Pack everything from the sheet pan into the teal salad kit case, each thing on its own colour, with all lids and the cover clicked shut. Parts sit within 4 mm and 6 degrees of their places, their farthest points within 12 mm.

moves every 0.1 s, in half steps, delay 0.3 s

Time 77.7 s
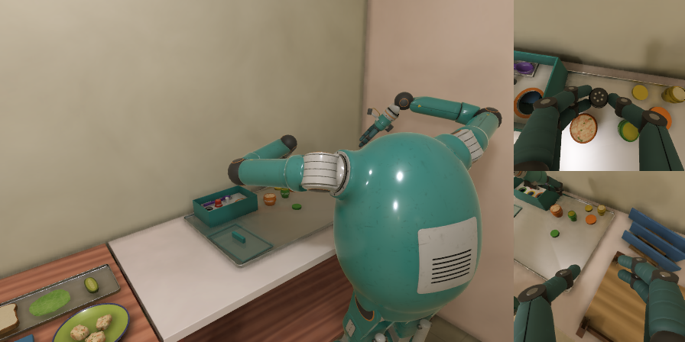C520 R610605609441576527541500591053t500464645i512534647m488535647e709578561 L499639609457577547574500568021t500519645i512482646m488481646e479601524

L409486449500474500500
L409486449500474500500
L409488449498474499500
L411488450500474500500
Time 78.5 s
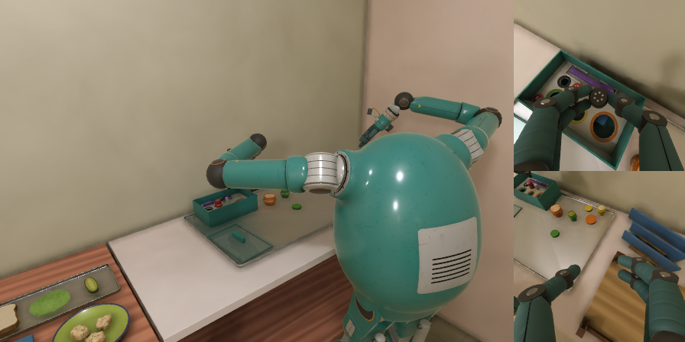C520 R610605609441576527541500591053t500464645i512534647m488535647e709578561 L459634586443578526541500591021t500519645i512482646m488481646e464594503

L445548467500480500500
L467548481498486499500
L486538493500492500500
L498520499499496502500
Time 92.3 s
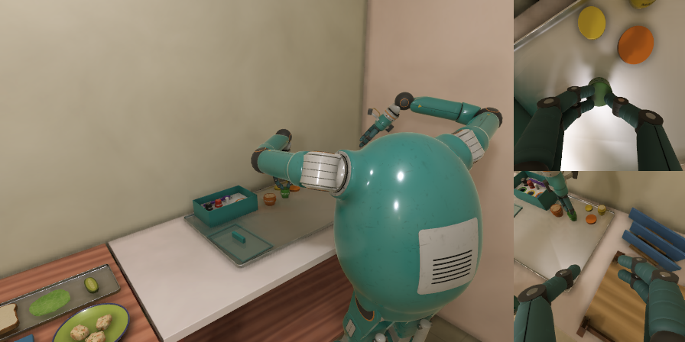C520 R610605609441576527541500591053t500464645i512534647m488535647e709578561 L522654612499600502600500509013t500515645i512486646m488486646e499597541

L498512499t500486494i500511497m500511497
L496500500t500490496i500507498m500507498
L499490502t500499500i500501501m500501501
L500486500t500512505i500490504m500490504
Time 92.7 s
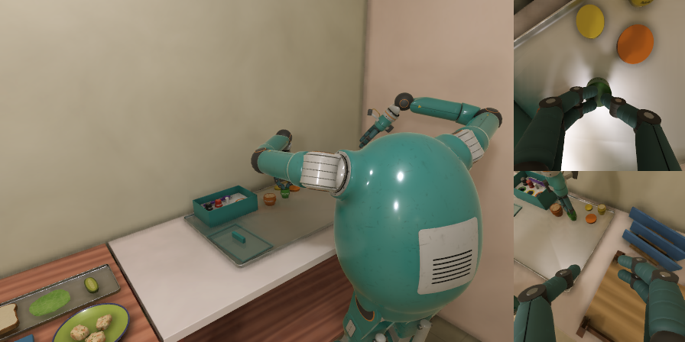C520 R610606609441576526541501591053t500464645i512534647m488535647e709578561 L522655612499600501600500509000t500507642i512492643m488492643e499598541

L500490500t500519505i500484504m500484504
L500498500t500525504i500477503m500477503
Lt500521501i500480501m500480501
Lt500513500i500486500
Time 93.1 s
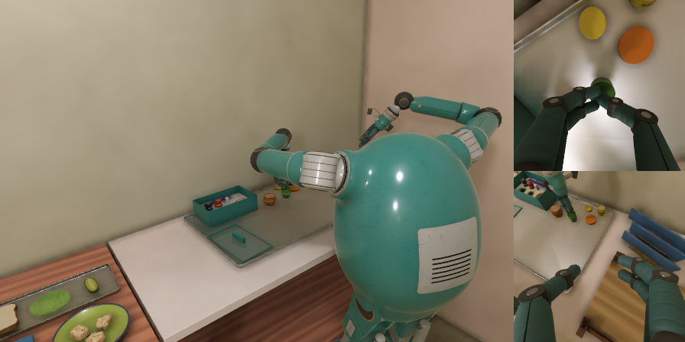C520 R610605609441576527541500591053t500464645i512534647m488535647e709578561 L522653612499600501600501509002t500509643i512491645m488491645e498597541

hold
hold
hold
hold
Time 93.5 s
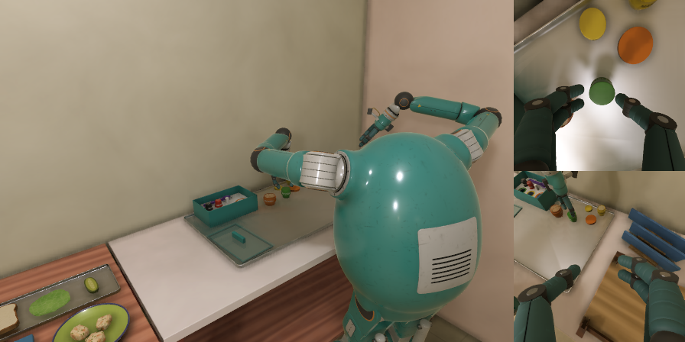C520 R610605609441576527541500591053t500464645i512534647m488535647e709578561 L522652613499600501600501509046t500532645i512469647m488469647e499597541

L500506500
L503514499
L503520499
L500520500
L500514500
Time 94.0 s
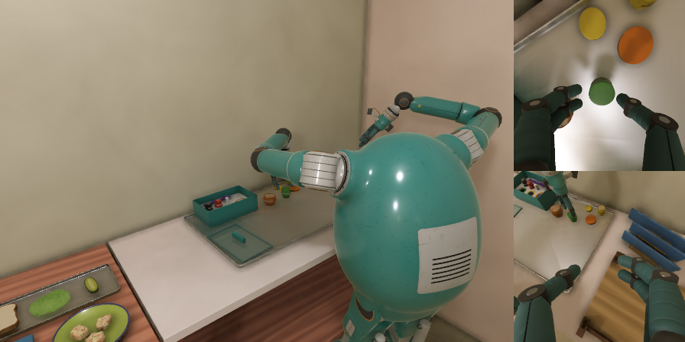C520 R610605609441576527541500591053t500464645i512534647m488535647e709578561 L522653613499600501600501509049t500533645i512467647m488468647e499597541

hold
hold
Lt500496500i500504500m500504500
Lt500488500i500512500m500512500
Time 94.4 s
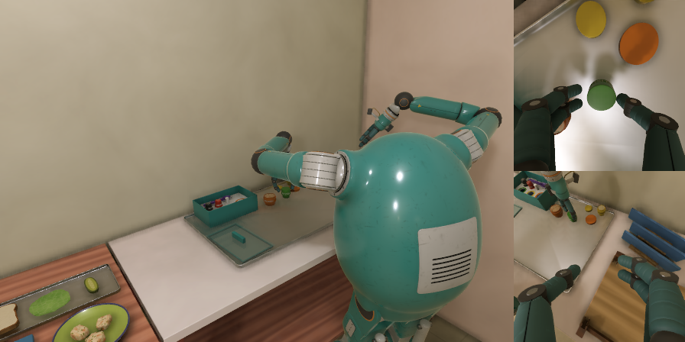C520 R610605609441576527541500591053t500464645i512534647m488535647e709578561 L522657612499600501600501509049t500533645i512467647m488468647e499598541

Li500512500m500512500
Lt500498500i500502500m500502500
Lt500488496i500508497m500508497
Lt500477491i500517494m500516494
L500500500t500471487i500522492m500522492
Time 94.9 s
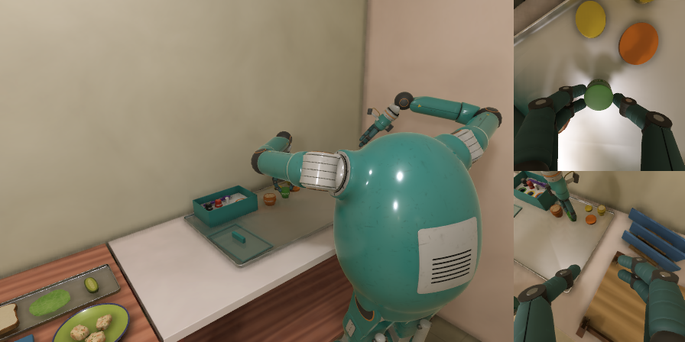C520 R610605609441576527541500591053t500464645i512534647m488535647e709578561 L523656613499600501600501509036t500527646i512474647m488474647e499598541

L500488500e502502501
L500476500t500471488i500524492m500523492
L500470500t500472488
L500468500
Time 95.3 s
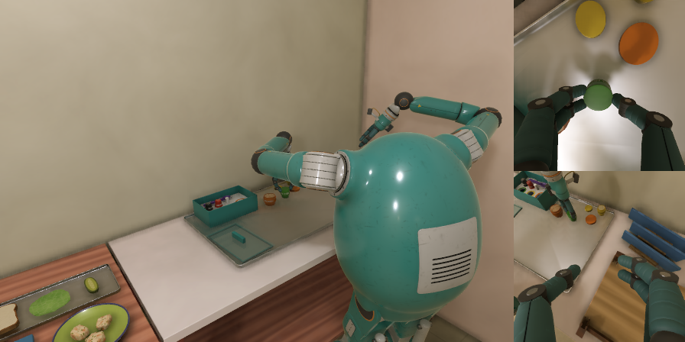C520 R610605609441576527541500591053t500464645i512534647m488535647e709578561 L523656612499600501600501509033t500525645i512475646m488475646e499599541

L500480500
hold
hold
L500500500
